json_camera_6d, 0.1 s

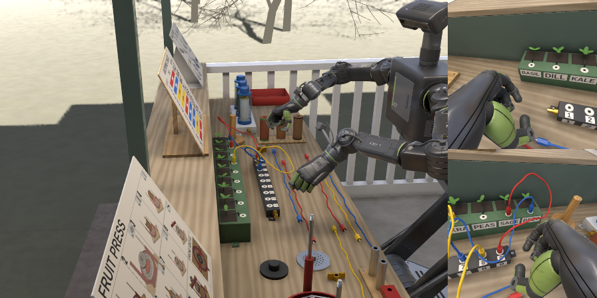R 220 -74 2009, -23 97 1, -85 -20 49, 12, tips 17 28 106, 17 66 108, 6 43 74, -10 40 66, -21 39 59. L 244 123 1555, -26 68 68, 80 -25 55, 12, tips 17 -28 106, 17 -66 108, 7 -44 74, -10 -40 67, -21 -39 60. Base. Camera 886, -2 -92 -40
{"right": {"position": [0.220, -0.074, 2.009], "rotation": [-0.482, -0.109, -0.869, -0.845, -0.202, 0.494], "gripper": 0.012, "thumb": [0.017, 0.028, 0.106], "index": [0.017, 0.066, 0.108], "middle": [0.006, 0.043, 0.074], "ring": [-0.010, 0.040, 0.066], "little": [-0.021, 0.039, 0.059]}, "left": {"position": [0.244, 0.123, 1.555], "rotation": [-0.545, -0.688, 0.480, 0.797, -0.247, 0.552], "gripper": 0.012, "thumb": [0.017, -0.028, 0.106], "index": [0.017, -0.066, 0.108], "middle": [0.007, -0.044, 0.074], "ring": [-0.010, -0.040, 0.067], "little": [-0.021, -0.039, 0.060]}, "base": [0.000, 0.000, 0.000]}

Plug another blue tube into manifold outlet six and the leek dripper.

{"right": {"position": [0.222, -0.071, 2.022], "rotation": [-0.443, 0.023, -0.896, -0.879, -0.208, 0.429], "gripper": 0.012, "thumb": [0.017, 0.028, 0.107], "index": [0.017, 0.066, 0.108], "middle": [0.006, 0.043, 0.074], "ring": [-0.010, 0.040, 0.066], "little": [-0.021, 0.039, 0.059]}, "left": {"position": [0.246, 0.134, 1.557], "rotation": [-0.523, -0.614, 0.592, 0.828, -0.200, 0.524], "gripper": 0.012, "thumb": [0.018, -0.028, 0.106], "index": [0.017, -0.066, 0.108], "middle": [0.007, -0.044, 0.074], "ring": [-0.010, -0.040, 0.066], "little": [-0.021, -0.039, 0.060]}, "base": [0.000, 0.000, 0.000]}
